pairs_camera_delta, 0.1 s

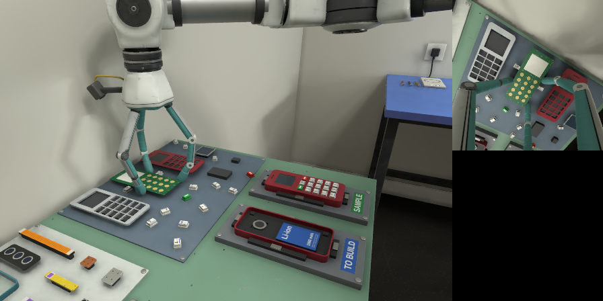R -130 52 571, 1 90 43, 44 -39 81, 72, tips 0 -44 198, 36 21 199, -36 21 199. Base. Camera 1105, -1 -90 -43

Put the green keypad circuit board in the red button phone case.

position x=+0 y=-4 z=-2 grip=-15 thumb thumb_x=+0 thumb_y=+3 thumb_z=+0 index index_x=-1 index_y=-1 index_z=+0 middle middle_x=+1 middle_y=-1 middle_z=+0 | base forward=+0 left=+0 turn_left=+0.0
